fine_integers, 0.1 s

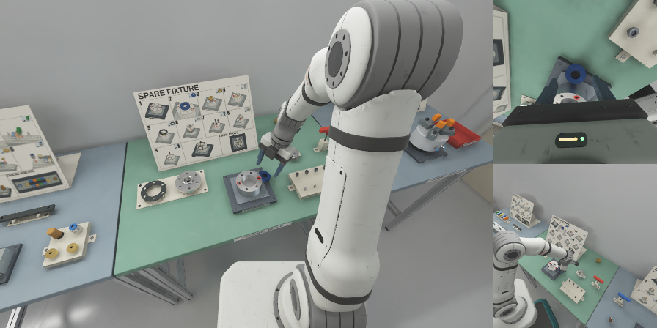R 472 70 919, -8 24 -97, -62 -77 -14, 68. Camera 1 150 1489, 65 0 -76, 0 -100 0
47218,7037,91931,-27713,9547,2272,6800

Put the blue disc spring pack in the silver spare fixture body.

47201,7102,91679,-27722,9525,2260,6800
